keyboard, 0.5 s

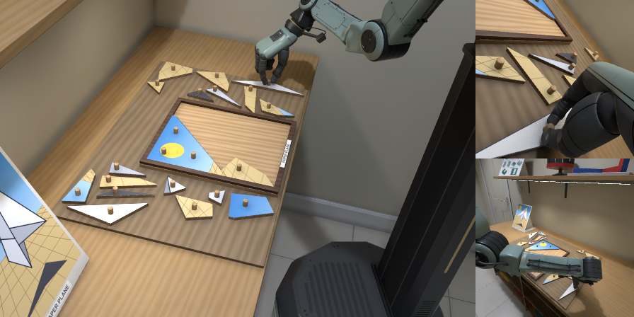R 171 856 1424, 0 100 0, -94 0 -33, 0, tips 20 42 149, 22 69 150, 8 52 83, -14 49 73. Base. Camera 895, 5 64 77, 100 -8 0

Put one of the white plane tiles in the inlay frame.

> a11 r42 s20 e3 middle 0 1 -3 ring 0 0 -1
